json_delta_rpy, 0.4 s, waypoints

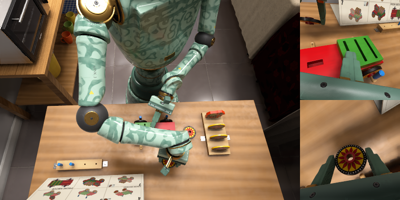R 505 -251 72, 13 -17 -98, -77 -64 1, 63. L 337 -216 89, 44 -76 -48, -87 -50 0, 0. Base. Camera 523 -376 885, -34 25 -91, 56 83 1

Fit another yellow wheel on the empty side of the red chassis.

{"right": {"position": {"x": -14.9, "y": 13.3, "z": 10.0}, "rotation": {"roll": 11.8, "pitch": 10.0, "yaw": 7.7}, "grip": 0.48}, "left": {"position": {"x": 0.3, "y": 1.9, "z": -10.1}, "rotation": {"roll": 1.5, "pitch": 0.7, "yaw": 0.1}}, "base": {"forward": 0.0, "left": 0.1, "turn_left": 0.0}}
